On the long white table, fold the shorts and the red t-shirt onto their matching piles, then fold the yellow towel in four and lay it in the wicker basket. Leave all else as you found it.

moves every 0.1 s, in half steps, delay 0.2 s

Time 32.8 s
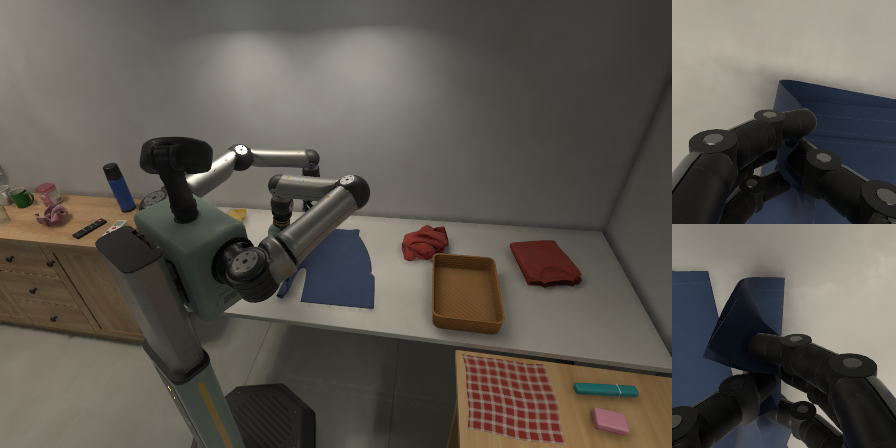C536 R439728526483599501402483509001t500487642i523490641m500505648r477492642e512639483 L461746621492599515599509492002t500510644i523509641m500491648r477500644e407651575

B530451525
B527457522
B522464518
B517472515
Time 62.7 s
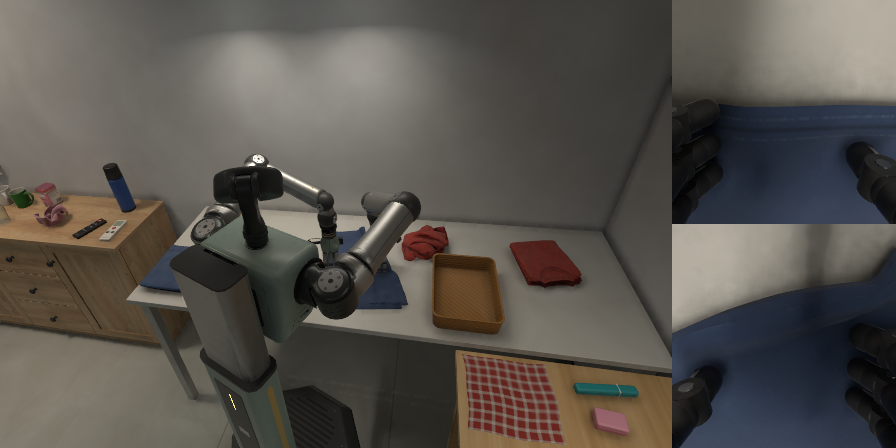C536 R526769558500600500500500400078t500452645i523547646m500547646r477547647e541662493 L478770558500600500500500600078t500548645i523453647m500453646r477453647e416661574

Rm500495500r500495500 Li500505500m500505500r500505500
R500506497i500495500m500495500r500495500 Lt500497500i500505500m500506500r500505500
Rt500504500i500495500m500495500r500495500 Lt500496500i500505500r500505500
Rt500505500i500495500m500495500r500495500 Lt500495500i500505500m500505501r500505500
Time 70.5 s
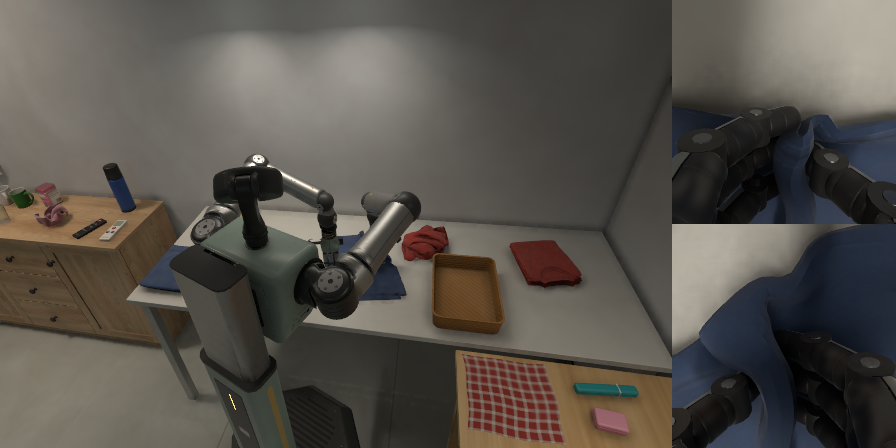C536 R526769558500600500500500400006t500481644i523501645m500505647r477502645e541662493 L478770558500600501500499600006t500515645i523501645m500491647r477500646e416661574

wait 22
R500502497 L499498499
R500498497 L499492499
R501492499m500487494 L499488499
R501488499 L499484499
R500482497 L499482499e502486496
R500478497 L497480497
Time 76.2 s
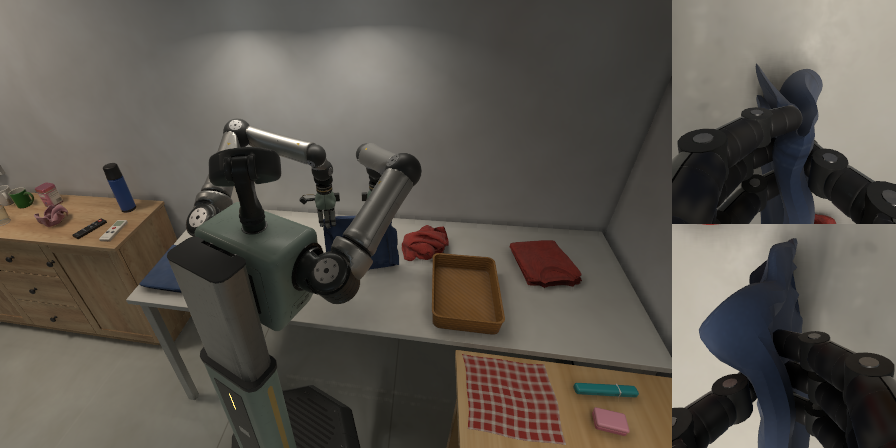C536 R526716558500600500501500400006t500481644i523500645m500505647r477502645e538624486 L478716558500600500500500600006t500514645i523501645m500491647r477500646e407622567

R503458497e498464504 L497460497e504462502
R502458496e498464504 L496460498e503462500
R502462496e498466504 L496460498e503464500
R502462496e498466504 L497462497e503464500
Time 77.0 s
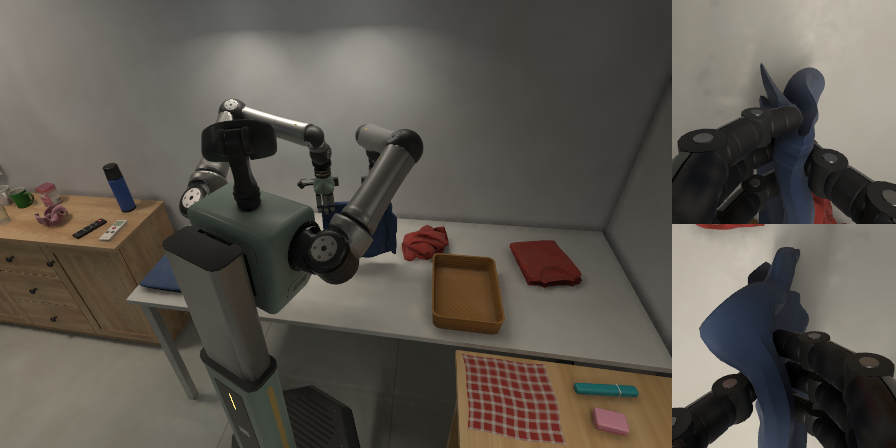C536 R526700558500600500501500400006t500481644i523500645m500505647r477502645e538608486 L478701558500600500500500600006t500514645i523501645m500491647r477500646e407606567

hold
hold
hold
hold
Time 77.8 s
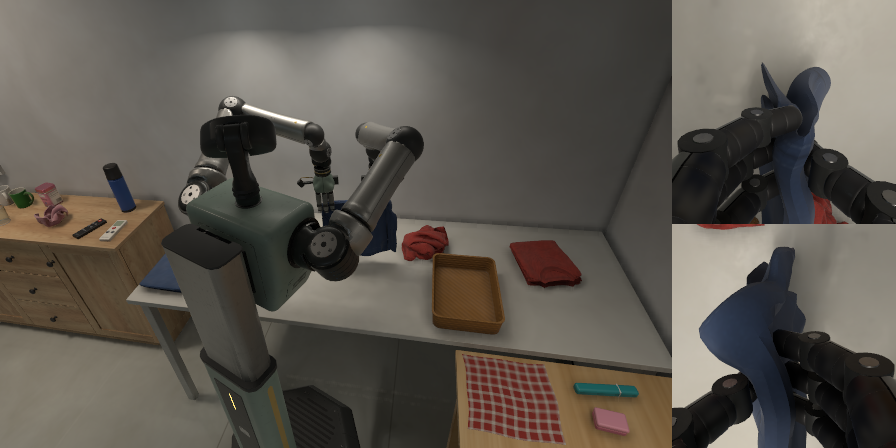C536 R526700558500600500501500400006t500481644i523500645m500505647r477502645e538608486 L478700558500600500500500600006t500514645i523501645m500491647r477500646e407605567

hold
hold
hold
hold
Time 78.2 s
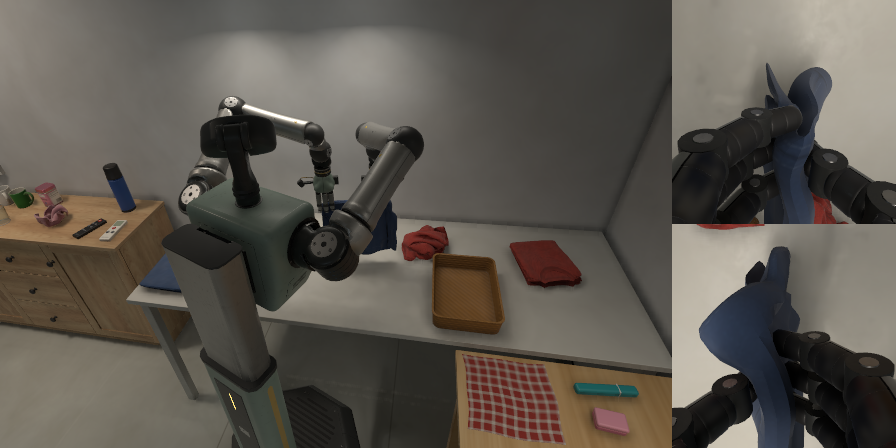C536 R526700558500600500501500400006t500481644i523500645m500505647r477502645e538608486 L478700558500600500500500600006t500514645i523501645m500491647r477500646e407605567

hold
hold
hold
hold
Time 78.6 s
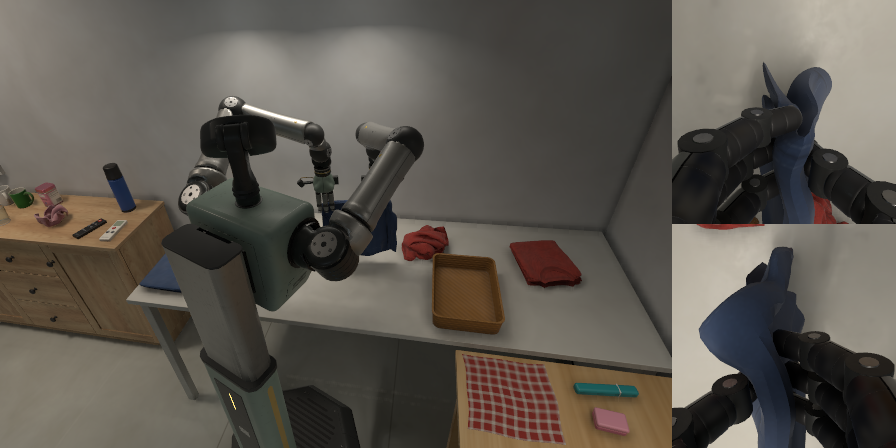C536 R526700558500600500501500400006t500481644i523500645m500505647r477502645e538608486 L478700558500600500500500600006t500514645i523501645m500491647r477500646e407605567

hold
hold
hold
hold
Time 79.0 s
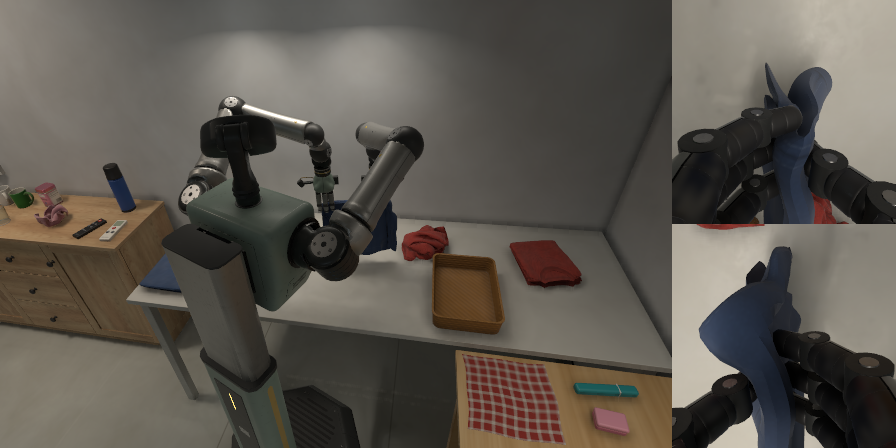C536 R526700558500600500501500400006t500481644i523500645m500505647r477502645e538608486 L478700558500600500500500600006t500514645i523501645m500491647r477500646e407605567

hold
hold
hold
hold
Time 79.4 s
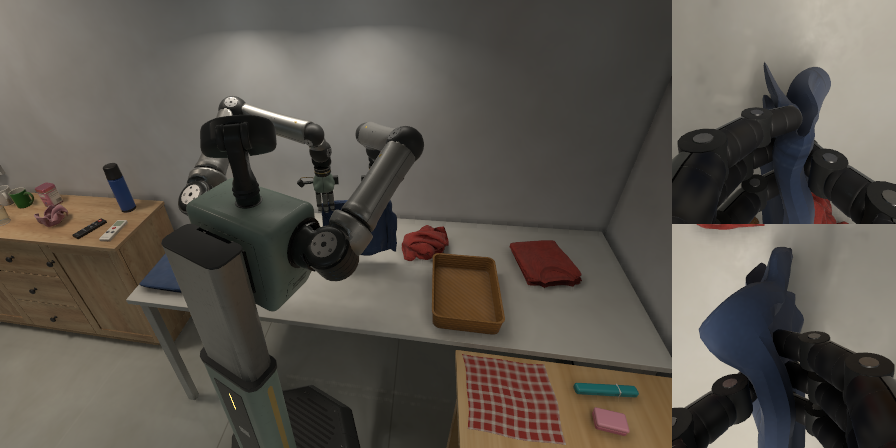C536 R526700558500600500501500400006t500481644i523500645m500505647r477502645e538608486 L478700558500600500500500600006t500514645i523501645m500491647r477500646e407605567

hold
hold
hold
hold
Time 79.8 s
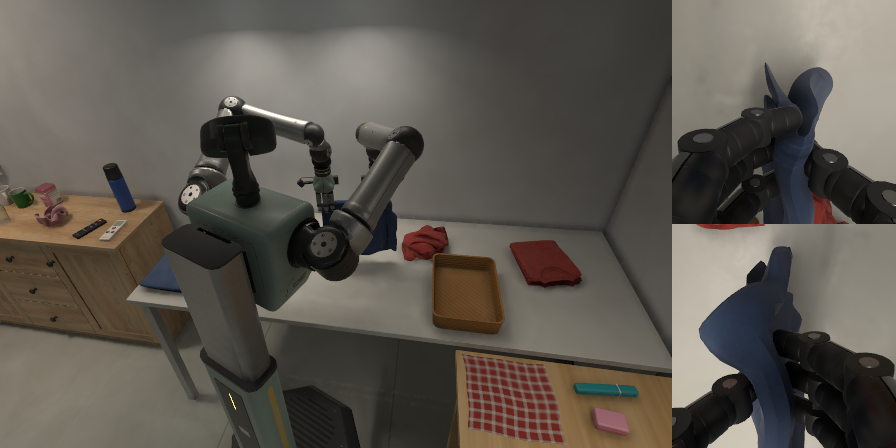C536 R526700558500600500501500400006t500481644i523500645m500505647r477502645e538608486 L478700558500600500500500600006t500514645i523501645m500491647r477500646e407605567

hold
hold
hold
hold
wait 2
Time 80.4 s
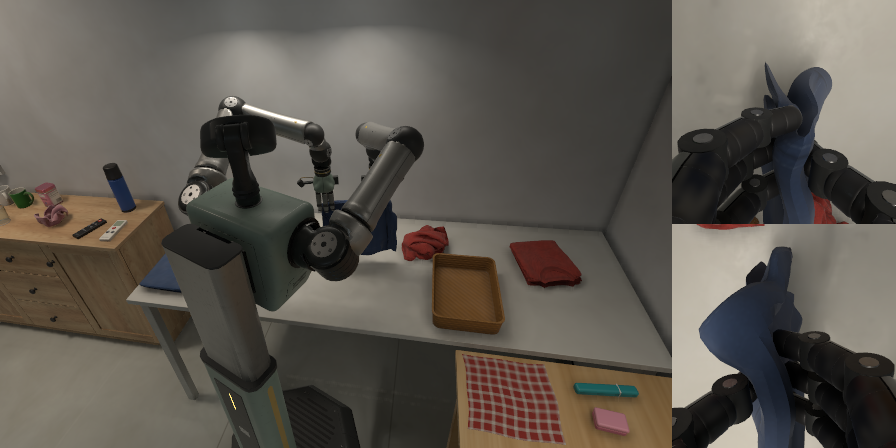C536 R526700558500600500501500400006t500481644i523500645m500505647r477502645e538608486 L478700558500600500500500600006t500514645i523501645m500491647r477500646e407605567

B498502501
B494508503
B489515506
B484521509
B479527512
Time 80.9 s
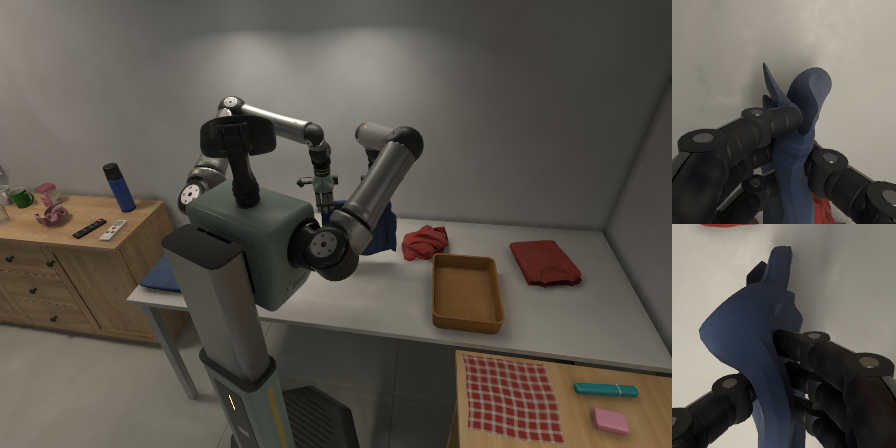C536 R524701558499600500501500400006t500481644i523500645m500505647r477502645e534608486 L476701558500600500500500600006t500514645i523501645m500491647r477500646e402605567

B475532515
B471537517
B467542519
B464545520
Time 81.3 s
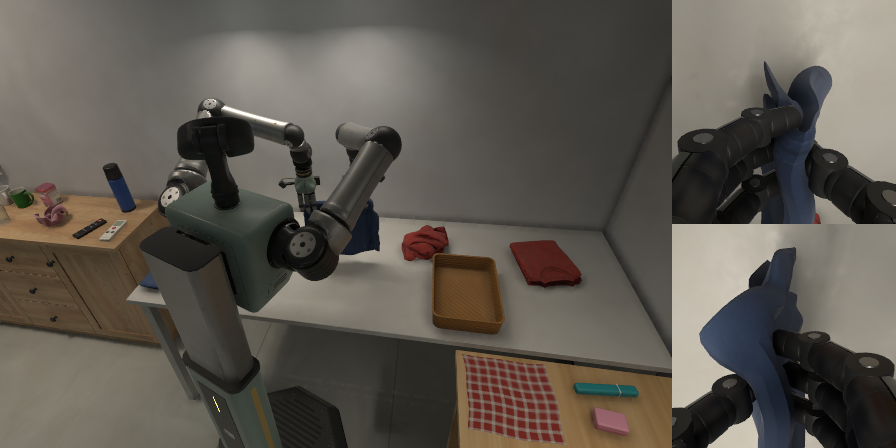C536 R503700561500600500505500400006t500481644i523500645m500505647r477502645e515608490 L455700559500600500496500600006t500514645i523501645m500491647r477500646e379605564

B461548521
B459551523
B457554524
B457555524
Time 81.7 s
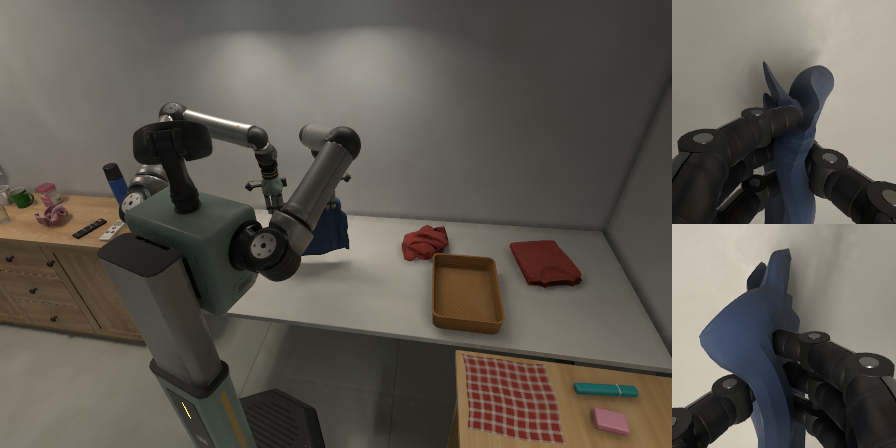C536 R470700563500600500512500401006t500481644i523500645m500505647r477502645e485608493 L422700558500600500489500599006t500514645i523501645m500491647r477500646e345605558

B456556525
B456554525
B457553524
B459552523
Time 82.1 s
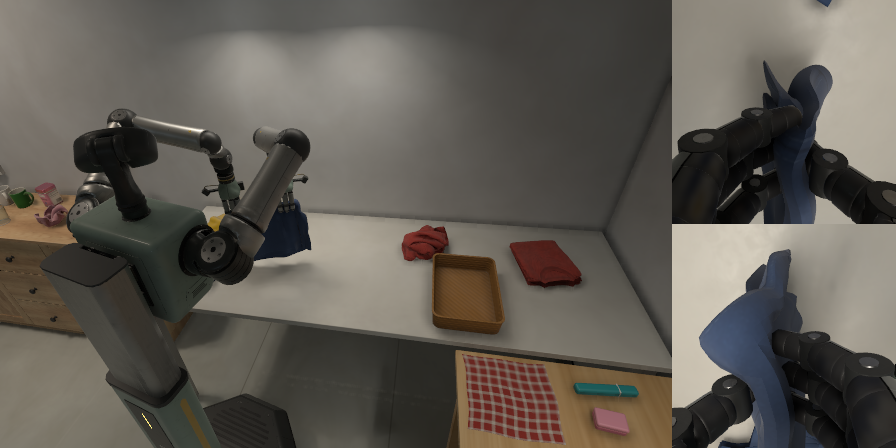C536 R429700563500600500519500402006t500481644i523500645m500505647r477502645e450608494 L382700554500600500482500598006t500514645i523501645m500491647r477500646e306605549

B461550523
B463546521
B467542519
B470538517
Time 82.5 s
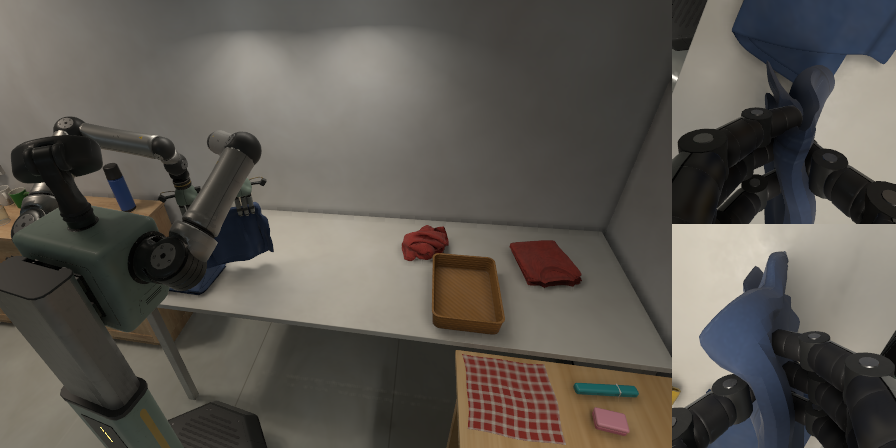C536 R392700560500600500526500403006t500481644i523500645m500505647r477502645e419608493 L346700548500600500475500597006t500514645i523501645m500491647r477500646e271605538

B474533515
B479527512
B483521509
B488515507
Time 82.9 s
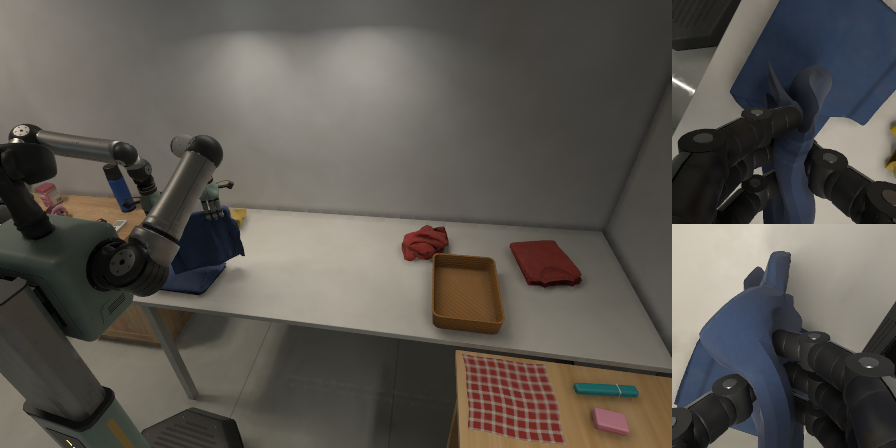C536 R366700556500600500531500405006t500482644i523500645m500505647r477502645e398608491 L320700542500600501470500595006t500514645i523501645m500491647r477500646e248605529

B493509504
hold
hold
R503500497 L503498497
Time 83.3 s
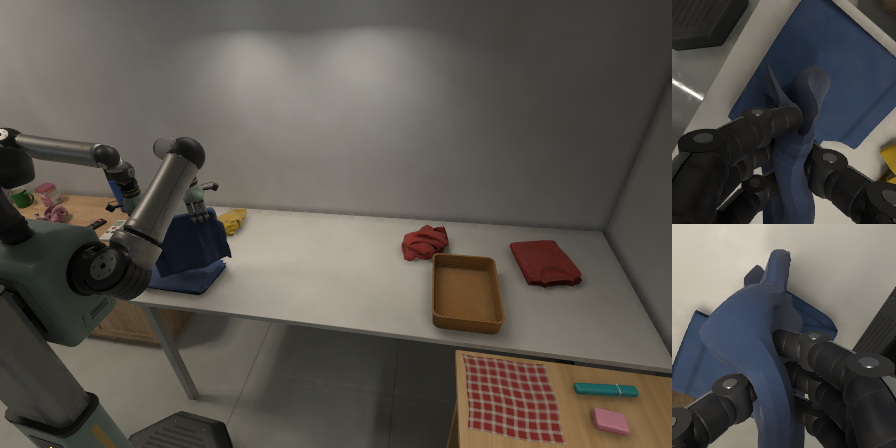C536 R357700555500600500532500405006t500482644i523500645m500505647r477502645e391608490 L311700539500600501468500595006t500514645i523501645m500491647r477500646e242605526

hold
hold
hold
R500496497
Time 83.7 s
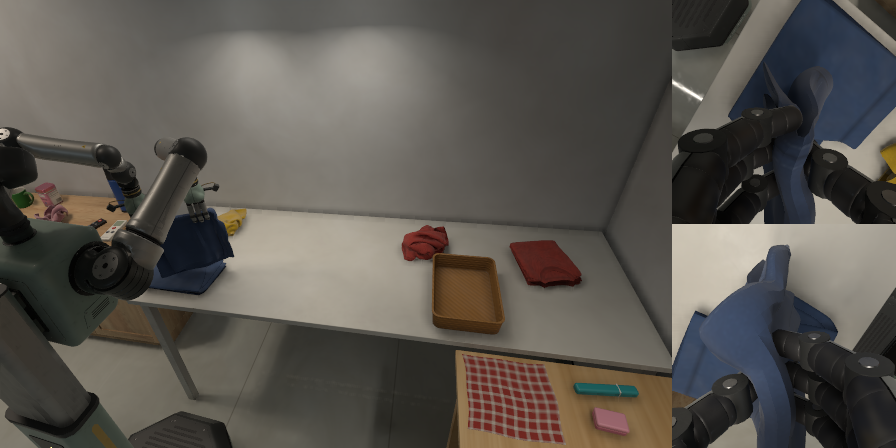C536 R358700555500600500532500405006t500482644i523500645m500505647r477502645e392608490 L312700540500600500468500595006t500514645i523501645m500491647r477500646e242605526

hold
hold
hold
hold
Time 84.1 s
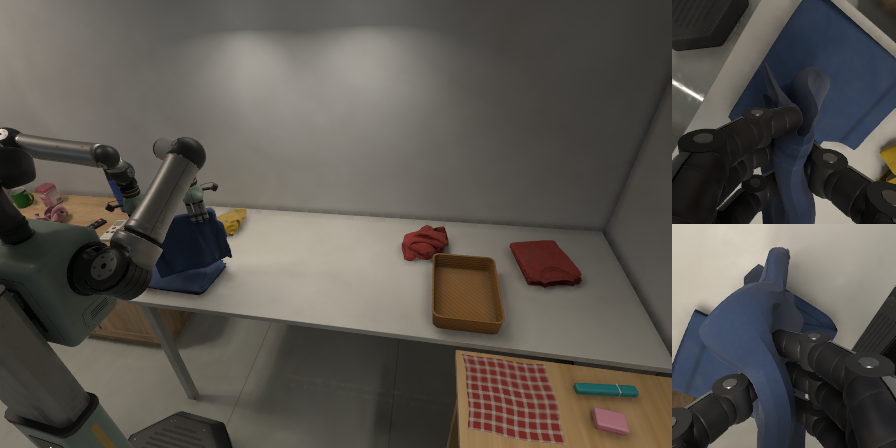C536 R357700555500600500532500405006t500482644i523500645m500505647r477502645e392608490 L312700539500600500468500595006t500514645i523501645m500491647r477500646e242605526

hold
hold
hold
hold
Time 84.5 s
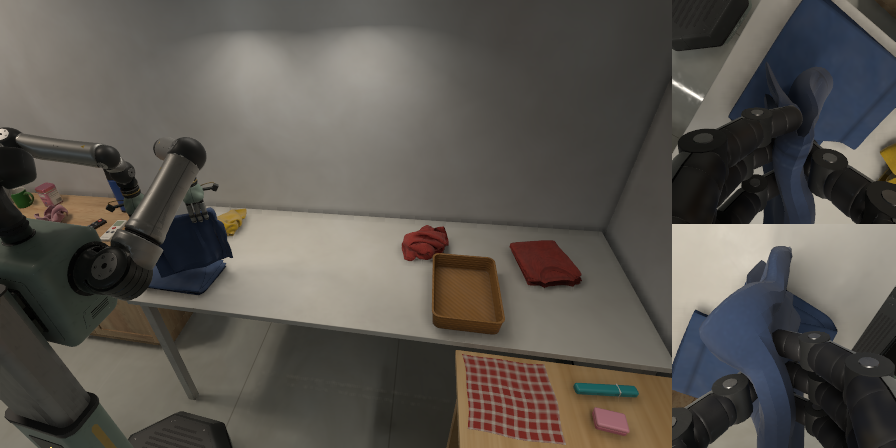C536 R357700555500600500532500405006t500482644i523500645m500505647r477502645e392608490 L312700539500600500468500595006t500514645i523501645m500491647r477500646e242605526

hold
hold
hold
hold
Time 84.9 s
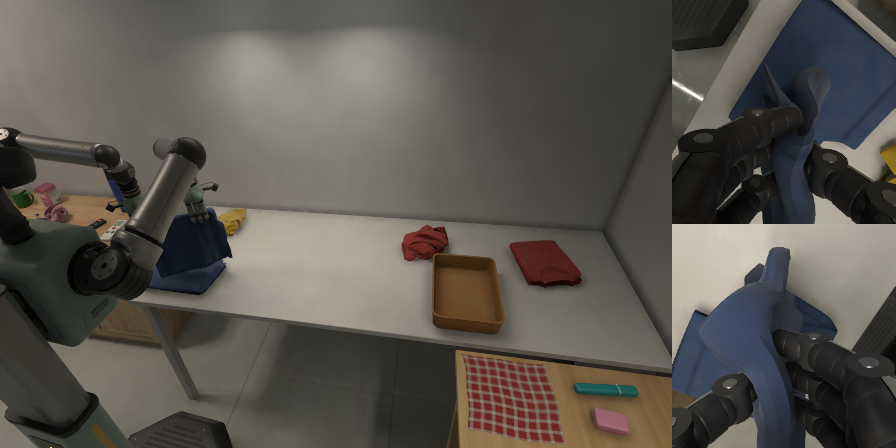C536 R358700555500600500532500405006t500482644i523500645m500505647r477502645e392608490 L312700539500600500468500595006t500514645i523501645m500491647r477500646e242605526

hold
hold
hold
hold
hold
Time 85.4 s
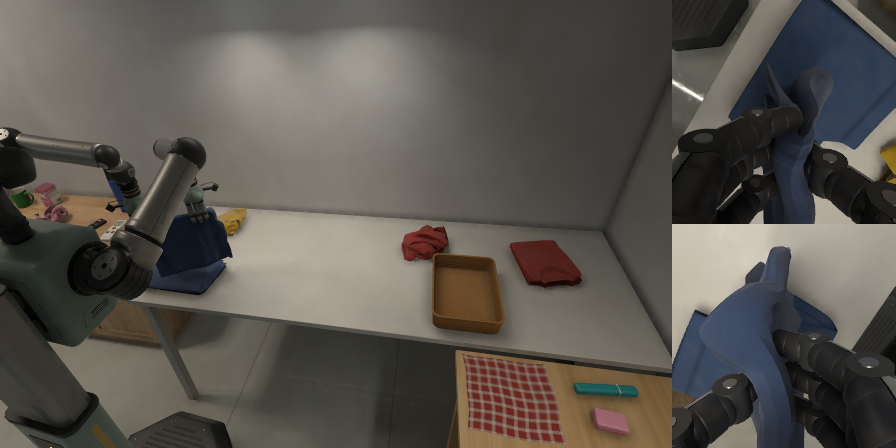C536 R358700555500600500532500405006t500482644i523500645m500505647r477502645e392608490 L312700539500600500468500595006t500514645i523501645m500491647r477500646e242605526

hold
hold
hold
hold
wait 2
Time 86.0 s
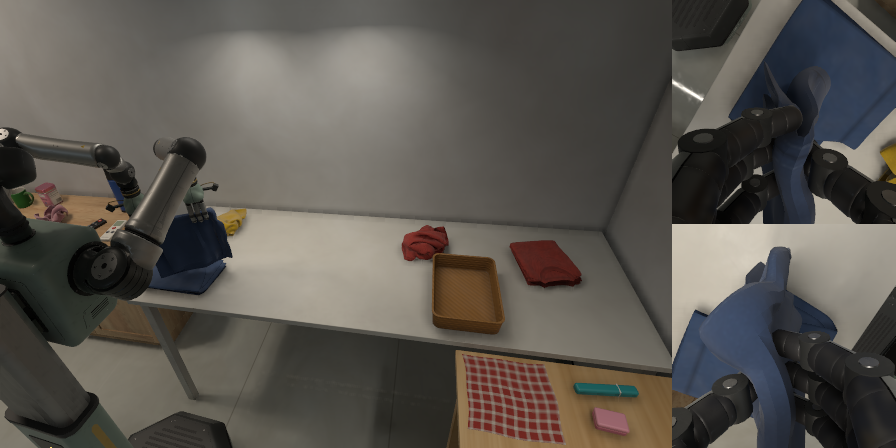C536 R358700555500600500532500405006t500482644i523500645m500505647r477502645e392608490 L312700539500600500468500595006t500514645i523501645m500491647r477500646e242605526

hold
R500500506503502500500 L498500510501504499500
R499500514503506500500 L497502524503506500500
R497500521506510500500 L495502539506508500500
R495502528506514500500 L493502549508512501500
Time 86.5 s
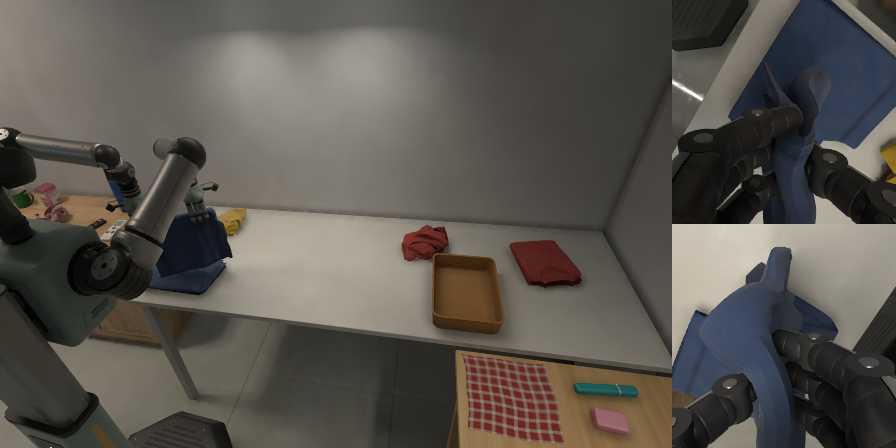C536 R357700556500600501531501405006t500482644i523500645m500505647r477502645e391608491 L312700541500600501470499595006t500514645i523501645m500491647r477500646e242605526

R495502531507514502500 L492502555508514501500
R494502529508514501500 L492502555506514500500
R494500529508514501500 L494500553507514499500
R494500529507514499500 L493500552508514501500
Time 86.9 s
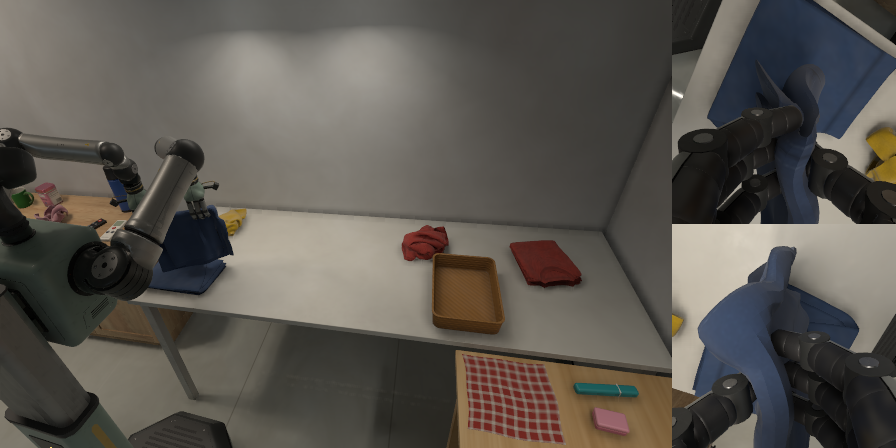C536 R357701562500600505522505402006t500482644i523500645m500505647r477501645e388611493 L310701553500600505479495598006t500514645i523501645m500491647r477500646e242606526

R494500529508514501500 L493500552508514501500
R494502529508514501500 L492502555508514501500e514500501
R497502530508514501500 L494500553508514501500
R497502530508516501500 L493500552508514501500
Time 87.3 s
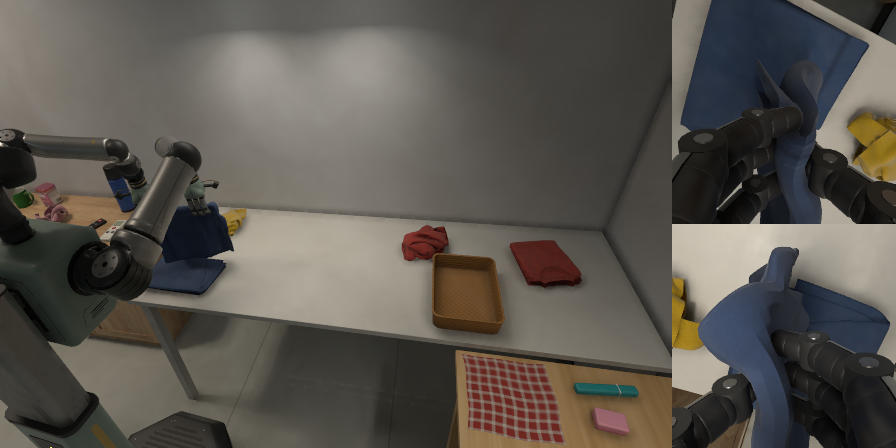C536 R355702570500599510511510401006t500482644i523500645m500505647r477501645e385613495 L309702565501600510490490599006t500514645i523502645m500491647r477501646e244606527

R495500528507514502500 L493502552508514501500
R494500529508514501500 L494500553508514501500
R494500529508514501500 L494500553508514501500
R494502529508514501500 L493500552508514501500
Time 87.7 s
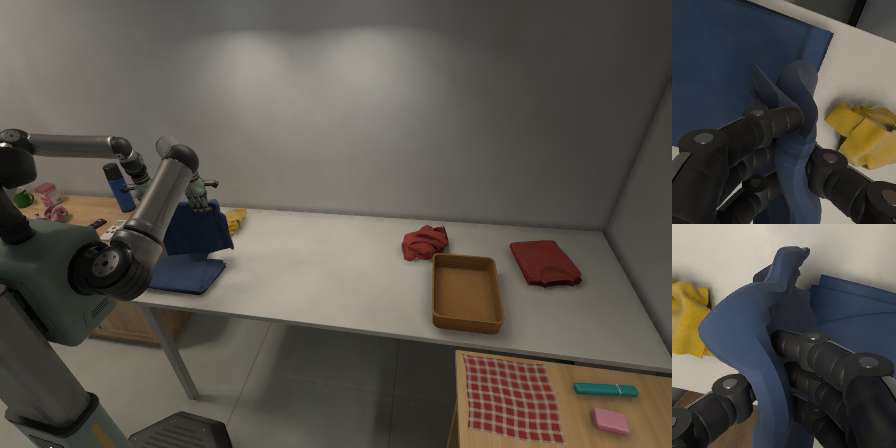C536 R354702577501599515500515401006t500482644i523500645m500505647r477501645e381616498 L307703578501599515501485599006t500514645i523502645m500491647r477501646e246608528

R495502528507514499500 L493500552508514501500e509528513
R495500528507514499500 L493500552507512499500
R497500527507514502500 L491502550506512500500
R497502524507512502500 L493500546507512502500
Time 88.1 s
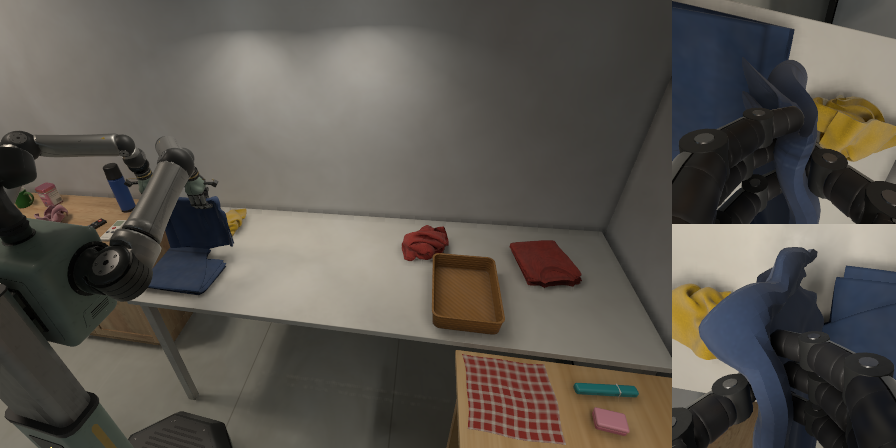C536 R353703584503598520490520403006t500482644i523500645m500505647r477501645e375620500 L306703590503598520512480597006t500514645i523502644m500491647r477501646e248612530

R499500517506510500500 L495498534507510502500e511522509
R501498510504508499500 L496498522506506500500e504524510
R503498503 L495498510
R504498496503502500500
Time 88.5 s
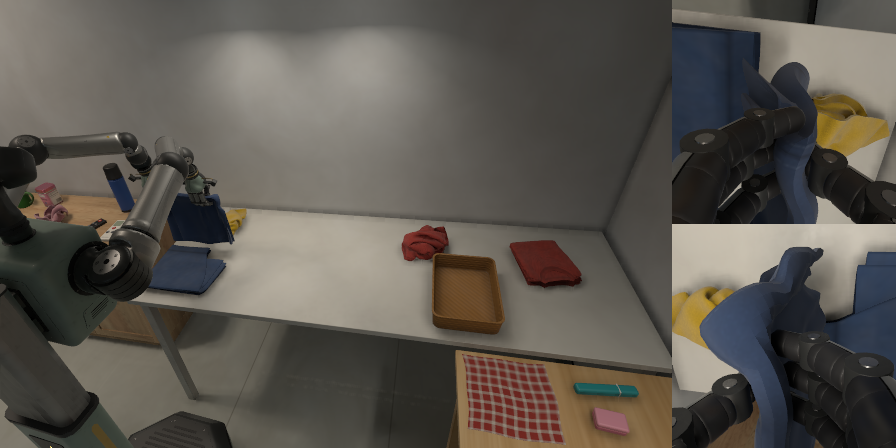C536 R352704590504597523481524405006t500481644i523500645m500505647r477501645e370623501 L305704600505597523520477595006t500514645i523503644m500491647r477500646e249615531

hold
hold
R506496495
hold
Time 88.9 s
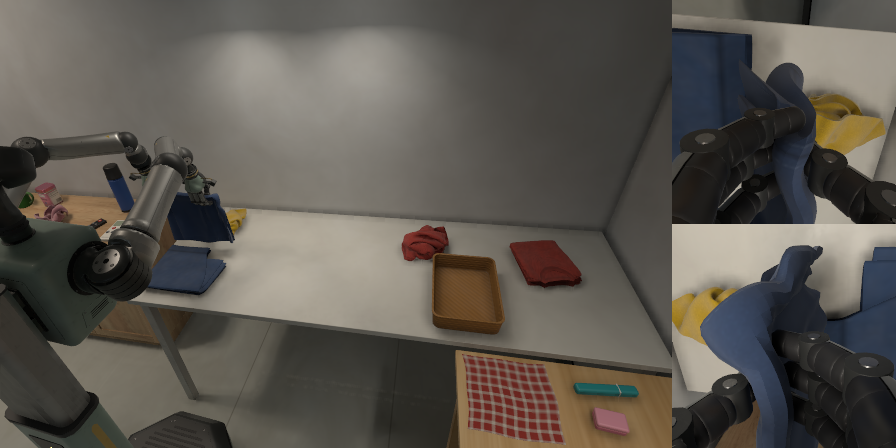C536 R351704591505597524480525405006t500481644i523500645m500505647r477501645e370623501 L305704601505597524521476595005t500514645i523503644m500491647r477500646e249615531

L497498497
hold
hold
hold
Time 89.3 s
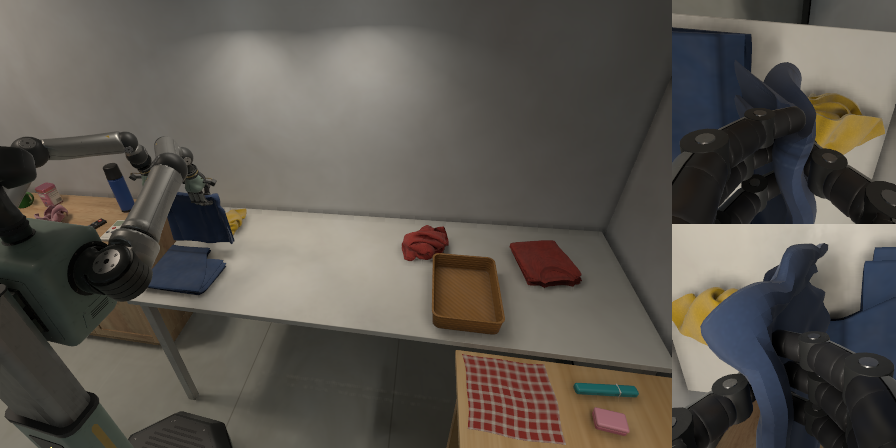C536 R351704591505597524480525405006t500481644i523500645m500505647r477501645e370623501 L305704601505597524521476595005t500514645i523503644m500491647r477500646e249615531

hold
hold
hold
hold
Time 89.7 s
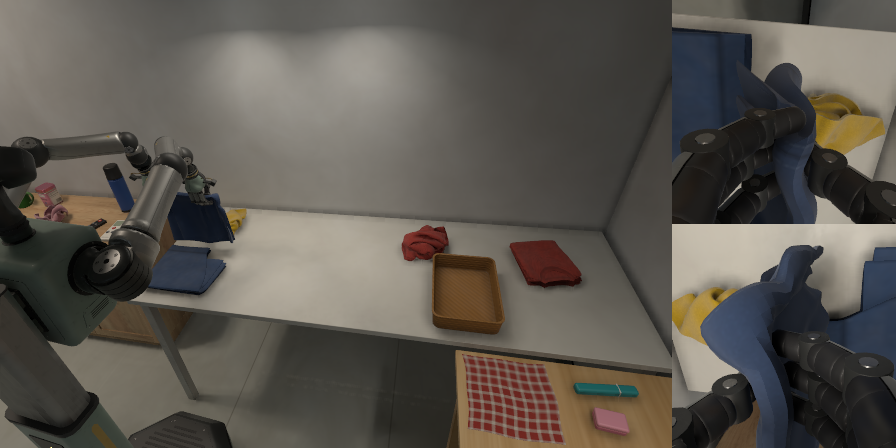C536 R351704591505597524480525405006t500481644i523500645m500505647r477501645e370623501 L305704601505597524521476595005t500514645i523503644m500491647r477500646e249615531

hold
hold
hold
hold
